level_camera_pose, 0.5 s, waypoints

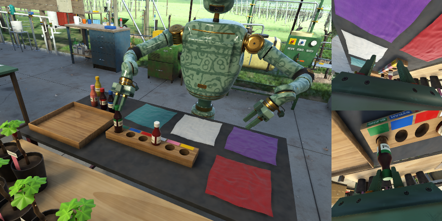R -215 489 904, -24 82 -52, 91 0 -42, 26. L 427 505 846, -56 82 10, -17 0 -99, 59. Base. Camera 666, 3 48 88, 100 -5 0
R446622476476582448591500458026 L607626461444582510483500401059 B500500500

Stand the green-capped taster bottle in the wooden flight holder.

R446629476476582448591500458019
